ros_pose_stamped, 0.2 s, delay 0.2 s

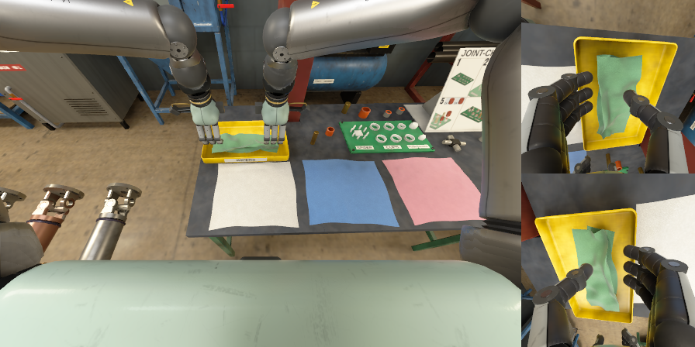R 566 -40 104, 16 1 -99, -99 -2 -16, 40, tips 0 -30 145, 23 28 147, 0 28 147, -23 28 147. L 565 159 105, 17 0 -99, 99 2 17, 40, tips 0 30 145, 23 -28 147, 0 -28 147, -23 -28 147. Base. Head 0 57. Camera 125 1 534, 54 0 -84, 0 -100 0
right_pose: {position: {x: 0.5656, y: -0.0402, z: 0.1044}, orientation: {x: -0.713, y: 0.697, z: -0.055, w: 0.061}}
right_gripper: {position: 0.0402}
right_thumb: {thumb_x: 0.0000, thumb_y: -0.0296, thumb_z: 0.1449}
right_index: {index_x: 0.0230, index_y: 0.0282, index_z: 0.1465}
right_middle: {middle_x: 0.0000, middle_y: 0.0283, middle_z: 0.1465}
right_ring: {ring_x: -0.0230, ring_y: 0.0279, ring_z: 0.1467}
left_pose: {position: {x: 0.5653, y: 0.1589, z: 0.1046}, orientation: {x: 0.696, y: 0.713, z: 0.059, w: 0.058}}
left_gripper: {position: 0.0404}
left_thumb: {thumb_x: 0.0000, thumb_y: 0.0297, thumb_z: 0.1453}
left_index: {index_x: 0.0230, index_y: -0.0283, index_z: 0.1466}
left_middle: {middle_x: 0.0000, middle_y: -0.0284, middle_z: 0.1468}
left_ring: {ring_x: -0.0230, ring_y: -0.0281, ring_z: 0.1467}
base: {forward: 0.0000, left: 0.0000, turn_left: 0.000}
head: {pan: 0.000, tilt: 1.000}

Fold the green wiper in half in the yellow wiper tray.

right_pose: {position: {x: 0.5919, y: -0.0410, z: 0.0864}, orientation: {x: -0.715, y: 0.699, z: -0.013, w: 0.018}}
right_gripper: {position: 0.0403}
right_thumb: {thumb_x: 0.0000, thumb_y: -0.0297, thumb_z: 0.1449}
right_index: {index_x: 0.0230, index_y: 0.0286, index_z: 0.1465}
right_middle: {middle_x: 0.0000, middle_y: 0.0286, middle_z: 0.1465}
right_ring: {ring_x: -0.0230, ring_y: 0.0280, ring_z: 0.1467}
left_pose: {position: {x: 0.5920, y: 0.1642, z: 0.0858}, orientation: {x: 0.698, y: 0.715, z: 0.018, w: 0.016}}
left_gripper: {position: 0.0405}
left_thumb: {thumb_x: 0.0000, thumb_y: 0.0293, thumb_z: 0.1453}
left_index: {index_x: 0.0230, index_y: -0.0280, index_z: 0.1465}
left_middle: {middle_x: 0.0000, middle_y: -0.0282, middle_z: 0.1465}
left_ring: {ring_x: -0.0230, ring_y: -0.0283, ring_z: 0.1467}
base: {forward: 0.0000, left: 0.0001, turn_left: 0.000}
head: {pan: 0.001, tilt: 1.000}
